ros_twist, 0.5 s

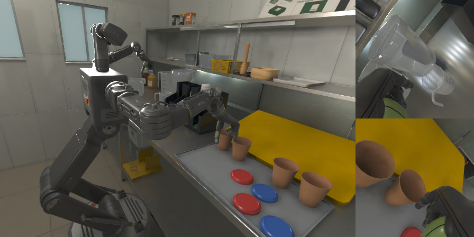R 413 -505 133, -5 -17 -99, 97 -24 -1, 56, tips 15 -1 125, 15 95 126, 6 43 75, -9 40 66, -22 39 59. L 487 450 297, 3 17 -99, -100 9 -1, 69, tips 15 12 123, 15 -101 125, 6 -43 74, -9 -41 66, -21 -39 59. Base. Camera -211 -995 512, 54 76 -36, 83 -56 6

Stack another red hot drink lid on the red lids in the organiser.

right_twist: {linear: {x: 0.007, y: -0.178, z: -0.128}, angular: {x: 0.00, y: 0.01, z: -0.11}}
right_gripper: {position: 0.056}
right_thumb: {thumb_x: 0.000, thumb_y: 0.000, thumb_z: 0.000}
right_index: {index_x: 0.000, index_y: 0.000, index_z: 0.000}
right_middle: {middle_x: 0.000, middle_y: 0.000, middle_z: 0.000}
right_ring: {ring_x: 0.000, ring_y: 0.000, ring_z: 0.000}
right_little: {little_x: 0.000, little_y: 0.000, little_z: 0.000}
left_twist: {linear: {x: 0.000, y: -0.001, z: 0.000}, angular: {x: 0.00, y: 0.00, z: 0.00}}
left_gripper: {position: 0.069}
left_thumb: {thumb_x: 0.000, thumb_y: 0.000, thumb_z: 0.000}
left_index: {index_x: 0.000, index_y: 0.000, index_z: 0.000}
left_middle: {middle_x: 0.000, middle_y: 0.000, middle_z: 0.000}
left_ring: {ring_x: 0.000, ring_y: 0.000, ring_z: 0.000}
left_little: {little_x: 0.000, little_y: 0.000, little_z: 0.000}
cmd_vel: {linear: {x: 0.000, y: 0.000}, angular: {z: 0.000}}
